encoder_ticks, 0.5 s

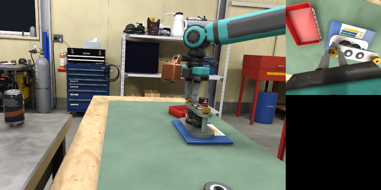R joints 59 9 92 1 78 -66, 417 -594 924, 1 0 -100, -11 99 0, 25. Camera 951 53 1098, -44 -87 -21, -90 44 5
2722,2154,3100,2054,2930,1302,25

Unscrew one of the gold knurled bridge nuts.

2723,2153,3101,2051,2932,455,0
